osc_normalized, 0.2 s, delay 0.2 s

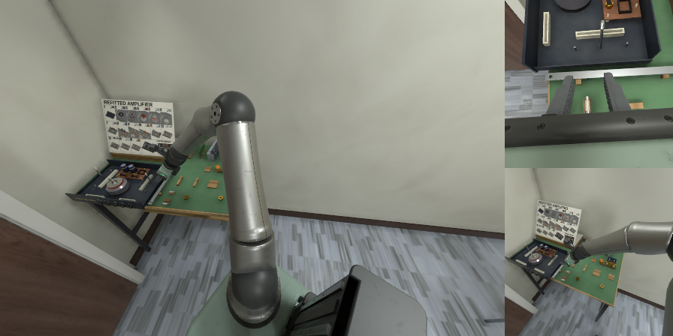R 639 -83 115, 58 33 -74, 50 -87 1, 38. Camera -19 85 688, 43 -57 -70, -80 -60 0

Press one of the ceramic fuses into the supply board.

[-0.021, -0.001, -0.156, 0.000, 0.000, 0.000, 0.31]
